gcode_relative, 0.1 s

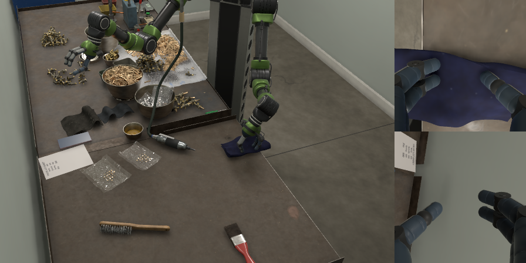R 826 -408 355, 89 -22 -39, 38 -9 92, 45, tips 0 -32 145, 12 31 146, -12 31 146. L 633 371 21, 0 0 -100, 75 -66 0, 51, tips 0 34 146, 12 -33 147, -12 -33 146. Camera 2031 684 1286, -71 -29 -64, -40 92 2

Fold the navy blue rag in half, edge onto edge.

T1 G91 G1 X0.0 Y0.0 Z0.0 A0.0 B0.0 C0.0 S45.7
T2 G91 G1 X-2.0 Y-4.8 Z-1.1 A-0.2 B0.1 C-1.5 S51.7
